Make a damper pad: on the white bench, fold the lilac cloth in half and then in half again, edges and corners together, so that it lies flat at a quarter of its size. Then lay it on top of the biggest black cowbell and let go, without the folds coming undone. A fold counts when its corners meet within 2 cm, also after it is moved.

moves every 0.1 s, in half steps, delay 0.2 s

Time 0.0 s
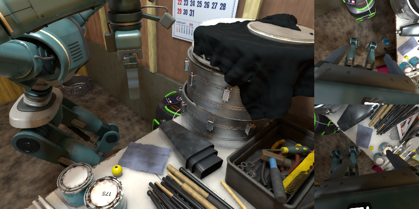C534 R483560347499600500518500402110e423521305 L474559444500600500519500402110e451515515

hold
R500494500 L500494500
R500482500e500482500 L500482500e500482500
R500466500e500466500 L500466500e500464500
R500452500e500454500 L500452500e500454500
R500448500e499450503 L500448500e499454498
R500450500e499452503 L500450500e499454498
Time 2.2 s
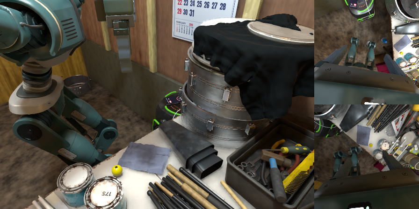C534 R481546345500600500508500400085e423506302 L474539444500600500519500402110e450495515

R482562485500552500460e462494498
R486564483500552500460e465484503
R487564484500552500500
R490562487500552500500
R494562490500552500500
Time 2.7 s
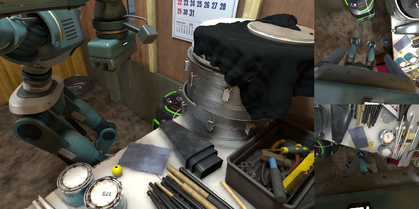C534 R476563341500600500463500407040e414508301 L474539444500600500519500402110e450495515

R500564491500550500500
R503564494500550500500
R505564497500552500500
R511564499500552500500
R516564500499552498500
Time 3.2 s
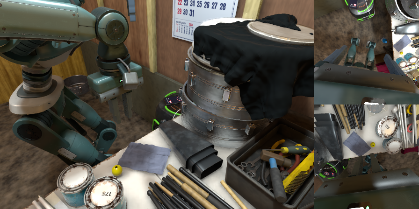C534 R476580339499600501424500435023e413506301 L474539444500600500519500402110e450495515

R523562503499552498500
R526560506500552500500
R530558508500552500500
R531556510500552500500
R535552513499552498500
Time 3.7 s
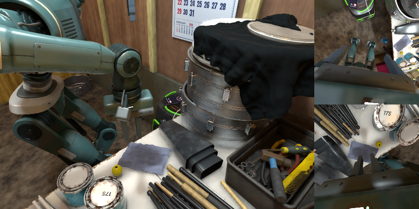C534 R481597340499600500403499477023e422515299 L474539444500600500519500402110e450495515

R540552514499552498500
R547554519500550500500
R555558524500546500500
R558556525500530500500
R554550523
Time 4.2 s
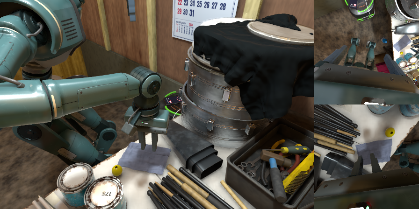C534 R492612344499600500403499524023e431540300 L474539444500600500519500402110e450495515

R538534515499502498500
R524522510
R512510505
hold
hold
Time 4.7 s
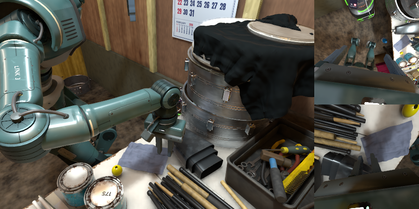C534 R503622349500600500406500533023e440560307 L474539444500600500519500402110e450495515

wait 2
R501508502
R501518502
R501532502
R504542503
R502538503
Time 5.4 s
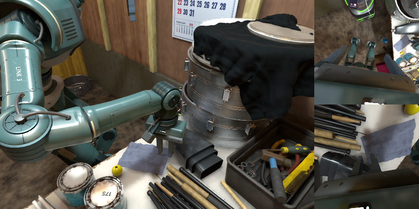C534 R503624350500600500406500533023e440561308 L474539444500600500519500402110e450495515

R501530502
R500520500
R500516500
hold
hold
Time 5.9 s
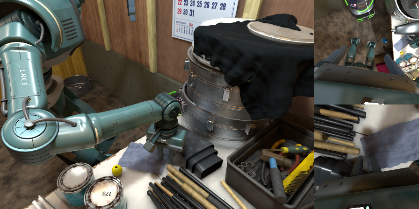C534 R503632350500600500405500533023e440565310 L474539444500600500519500402110e450495515

hold
R500506500501500502492
R500502500
R500502500500500500492
R502502499499500498494
R500502500499500498495
